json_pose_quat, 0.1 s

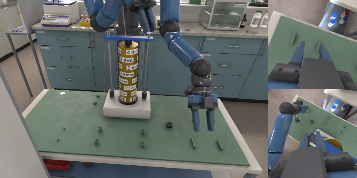R 424 151 389, 42 39 -82, 68 -73 0, 21. L 588 380 83, 56 12 -82, 21 -98 0, 44. Base. Camera 1061 165 547, -83 -8 -56, -11 99 2
{"right": {"position": [0.424, 0.151, 0.389], "rotation": [0.109, -0.887, -0.351, -0.279], "gripper": 0.021}, "left": {"position": [0.588, 0.380, 0.083], "rotation": [0.032, -0.948, -0.101, -0.298], "gripper": 0.044}, "base": [0.000, 0.000, 0.000]}

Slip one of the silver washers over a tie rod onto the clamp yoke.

{"right": {"position": [0.424, 0.152, 0.383], "rotation": [0.109, -0.887, -0.351, -0.278], "gripper": 0.000}, "left": {"position": [0.589, 0.380, 0.083]}}
